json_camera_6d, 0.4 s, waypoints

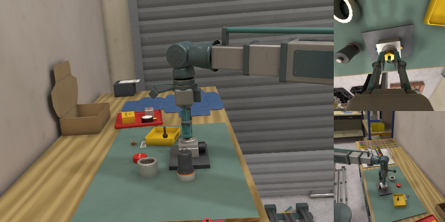R 61 60 1087, 8 96 26, 15 -27 95, 22. Camera 447, -8 -96 -26
{"arm": {"position": [0.061, 0.060, 1.087], "rotation": [-0.985, 0.034, 0.168, 0.153, -0.269, 0.951], "gripper": 0.022}}

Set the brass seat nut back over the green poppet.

{"arm": {"position": [0.061, 0.061, 1.087], "rotation": [-0.938, -0.019, 0.347, 0.339, -0.271, 0.901], "gripper": 0.037}}
